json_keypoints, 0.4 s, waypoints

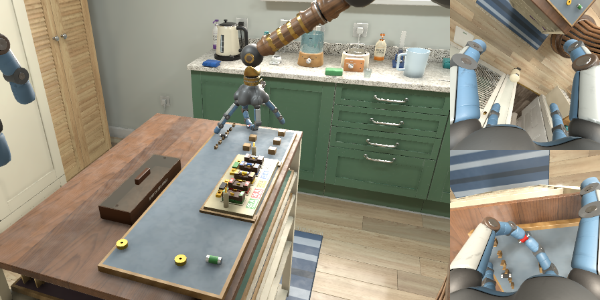R 698 -559 18, 0 0 -100, -74 68 0, 8, tips 0 -14 162, 133 0 167, 0 14 162, -137 0 165. L 522 552 511, 0 0 -100, 0 -100 0, 195, tips 0 110 179, 110 0 179, 0 -110 179, -110 0 179. Base. Camera 92 719 664, 44 -77 -46, -87 -48 -2
{"right": {"points": [697.3, -559.2, 138.2, 708.1, -568.5, 18.2, 687.3, -549.4, 18.2], "thumb": [0.0, -13.5, 162.1], "index": [133.4, 0.4, 167.4], "middle": [-0.1, 14.4, 162.0], "ring": [-137.5, -0.2, 164.6]}, "left": {"points": [522.2, 551.8, 630.9, 521.9, 444.3, 510.7, 522.0, 659.7, 511.1], "thumb": [0.0, 109.7, 178.8], "index": [109.8, 0.0, 178.8], "middle": [0.0, -109.8, 178.8], "ring": [-109.8, 0.0, 178.8]}, "base": [0.0, 0.0, 0.000]}

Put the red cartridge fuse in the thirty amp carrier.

{"right": {"points": [697.2, -558.6, 150.6, 704.4, -565.6, 30.6, 689.7, -552.1, 30.6], "thumb": [0.0, -11.1, 160.9], "index": [121.5, 0.4, 174.6], "middle": [-0.1, 11.2, 159.7], "ring": [-129.1, -0.2, 170.9]}, "left": {"points": [522.4, 551.5, 630.8, 522.1, 444.1, 510.6, 522.2, 659.5, 511.1]}, "base": [0.0, 0.1, 0.000]}
